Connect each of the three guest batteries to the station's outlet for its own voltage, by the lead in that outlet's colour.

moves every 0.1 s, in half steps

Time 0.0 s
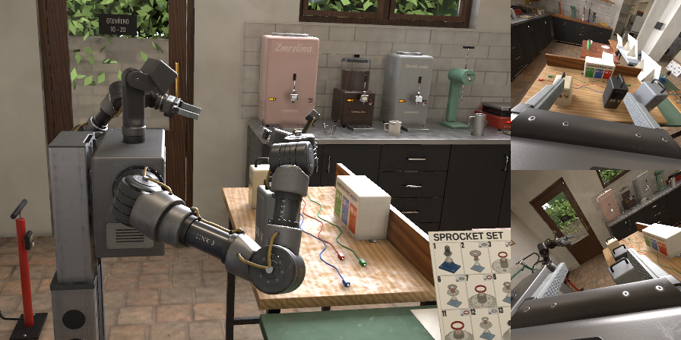C515 R525572600488507599595529510110e520621503 L452583739596529505505502400110e345612737

hold
R500496500 L500496500
R500488500e500490500 L500488500e500490500
R500478500e500478500 L500478500e500478500
R500468500e498468499 L500468500e500468500
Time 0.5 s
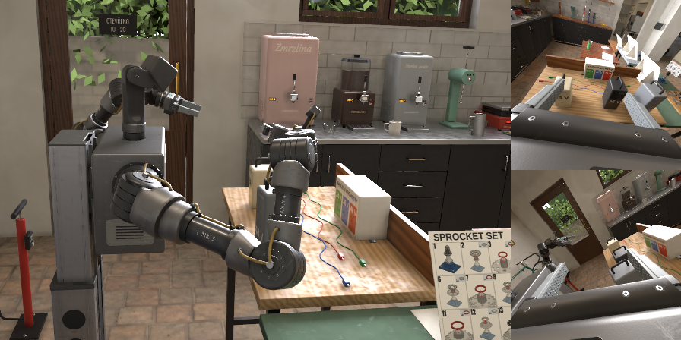C515 R525568600488507599595529510110e520618503 L452579739596529505505502400110e345609737

R498460499e500458500 L498458499e500458500
R498450499e502450501 L498450499e500450500
R500448500e502450501 L500448500e499450502
R500452500e502454501 L500454500e501454503
R500462500e500462500 L500462500e500462500
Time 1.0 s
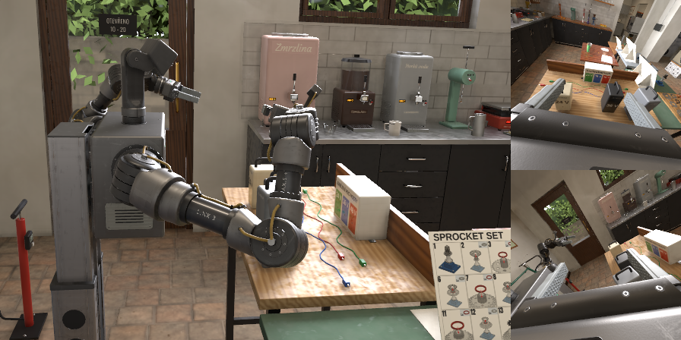C515 R525556600488507599595529510110e521606503 L451567739595529505505502400110e345597738

R500462500e500462500 L500460500e500462500
R500460500e500462500 L501460498e500462500
R500460500e500462500 L501462498e500462500
R500462500e500464500 L500464500e500464500
R500464500e500464500 L500462500e500464500
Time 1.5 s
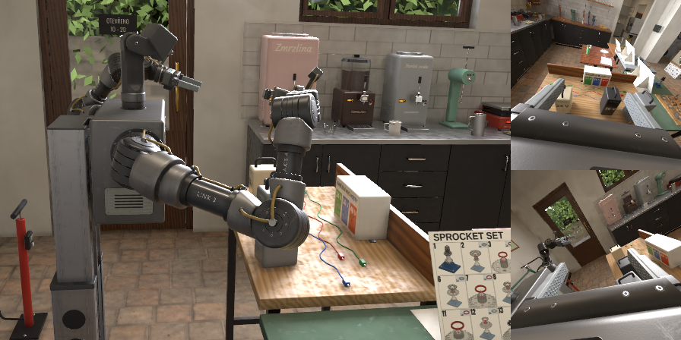C515 R525545600488507599595529510110e521596503 L451557739596529505505502400110e345587738

R500464500e500464500 L500462500e500462500
R500464500e500464500 L500464500e500464500
R501466498e498466499 L500468500e500468500
R501460498e500460500 L500460500e500462500
R500462500e500462500 L500460500e500460500
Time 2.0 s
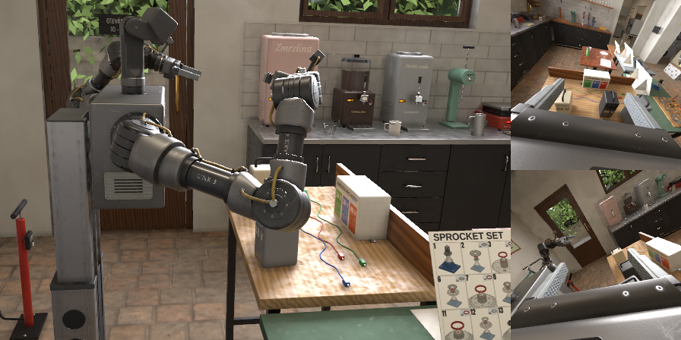C515 R525535600488507599595529510110e521586503 L452546739596529505505502400110e345577738

R500462500e500462500 L500462500e500462500
R500464500e500464500 L500464500e500464500
R500464500e500464500 L500464500e500464500
R498464499e500464500 L498464499e500464500
R498462499e500464500 L498464499e500464500
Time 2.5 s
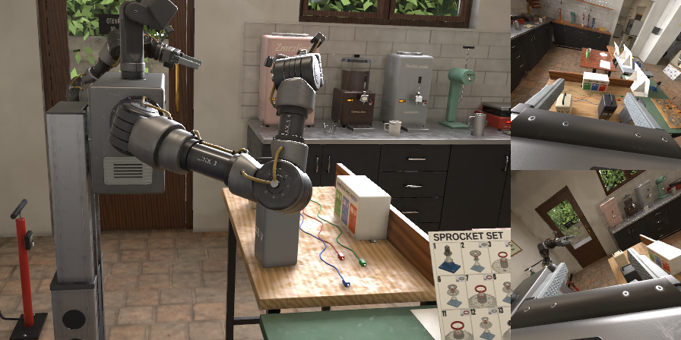C515 R525526600488507599595529510110e521576503 L451537739595529505505502400110e345567738

R500464500e500464500 L500464500e500466500
R500470500e498470499 L500470500e499470497
R500480500e496478499 L500480500e499478497
hold
hold
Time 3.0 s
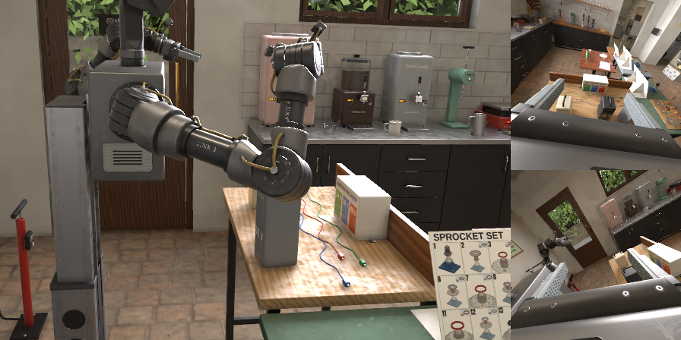C515 R525521600488507599595529510110e520570503 L451532739596529505505502400110e345560737

hold
hold
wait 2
B500500497
B500500491
B500500485
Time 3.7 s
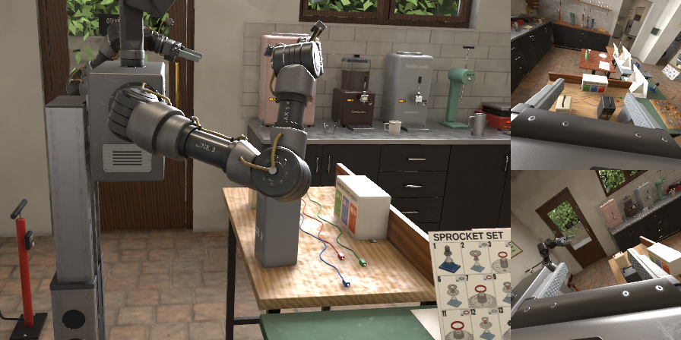C515 R525520599489507599595529509110e519570502 L453532739596529504504502400110e347560738

B500500479
L503498497 B500500473
B500500466
R501500498 B500500461
B500500456
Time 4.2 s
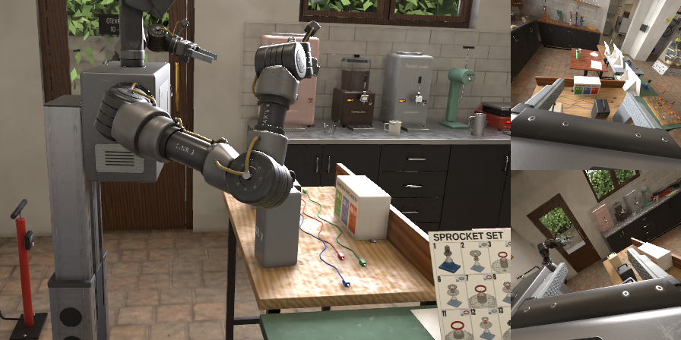C515 R523520586500507600596529498110e507570490 L468532733595529494493502400110e362560744

R499500497 B500500451
B500500445
B500500440
L501500498 B500500437
B500500433
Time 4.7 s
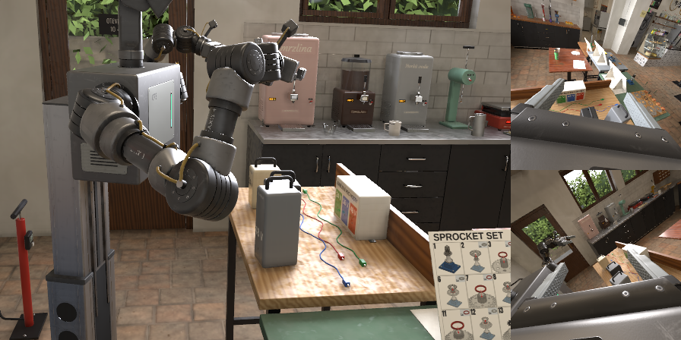C515 R516521562521507598593529478110e480570472 L493532718592529474472502404110e391560751

B500500429
R499498497 B500500425
B500500423
B500500420
L501498498 B500500419
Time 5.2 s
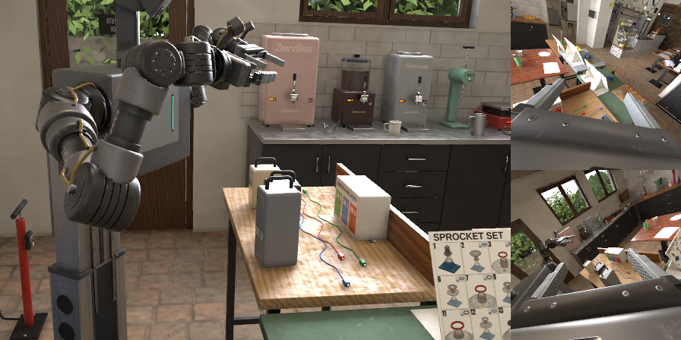C515 R499520533548507588583529453110e439570458 L521532690581529449446502416110e433560750

B500500417
B500500416
B500500415
B500500414
B500500414
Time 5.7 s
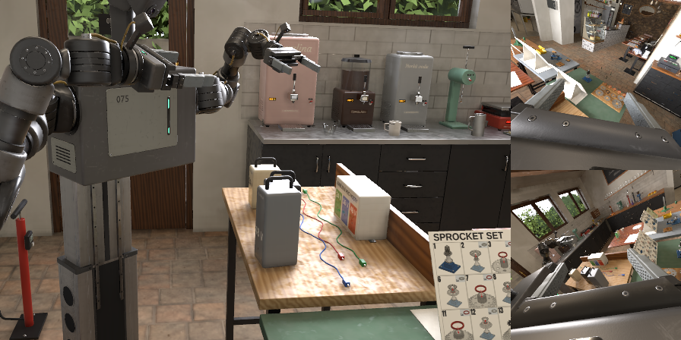C515 R471520509573507568564529429110e391570456 L542532650561529426422502437110e477560735

B500500415
B500500417
B500500418
L499500502 B500500420
B500500423
